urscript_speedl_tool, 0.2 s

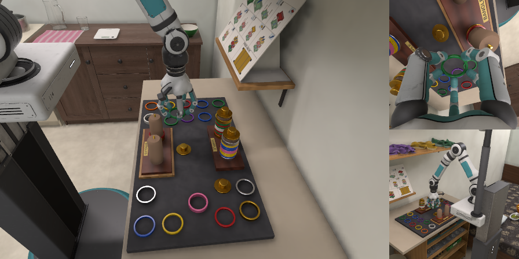R -48 489 637, 0 100 0, -24 0 97, 55, tips 0 -35 147, 34 -11 146, 21 30 146, -21 29 146, -34 -11 147. Base. Camera 1464, 2 67 74, 100 -3 0

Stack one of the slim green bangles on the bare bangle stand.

speedl(in_tool([0.165, 0.001, -0.139, 0.02, -0.03, 0.47]), a=5)
rq_move(190)
set_thumb([0.000, 0.000, 0.000])
set_index([0.000, 0.000, 0.000])
set_middle([0.000, 0.000, 0.000])
set_ring([0.000, 0.000, 0.000])
set_little([0.000, 0.000, 0.000])
set_base([0.000, 0.000, 0.00])
